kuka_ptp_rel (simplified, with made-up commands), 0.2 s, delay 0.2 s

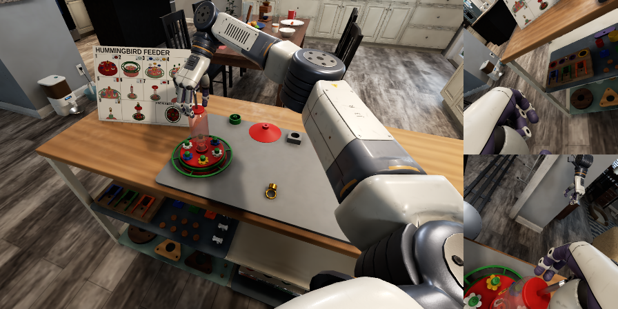R joints 96 31 -86 41 126 -104 -95, 630 -256 216, 0 1 -100, -39 92 1, 50, tips 15 14 124, 24 79 125, 6 79 125, -10 40 66, -22 39 60. L joints 62 92 -77 126 71 -36 16, 450 340 76, 8 -4 -100, -90 42 -9, 23, tips 17 -20 106, 16 -73 108, 6 -44 74, -10 -40 66, -21 -39 59. Torso joints 651. Base. Head -33 44. Camera 119 -45 548, 61 -39 -69, -54 -84 0

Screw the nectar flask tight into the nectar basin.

R: PTP_REL {A1 -0.01, A2 -0.17, A3 -0.02, A4 -0.34, A5 -0.04, A6 -0.09, A7 -0.15}
R: GRIP(25.2)
R: SET_thumb({thumb_x 1.0, thumb_y 7.1, thumb_z -0.8})
R: SET_index({index_x -0.8, index_y -3.9, index_z 0.2})
R: SET_middle({middle_x -0.3, middle_y -2.9, middle_z 0.0})
R: SET_little({little_x -0.2, little_y 1.0, little_z -1.1})
L: PTP_REL {A1 0.00, A2 -0.05, A3 -0.01, A4 -0.07, A5 0.04, A6 0.00, A7 -0.05}
L: GRIP(23.3)
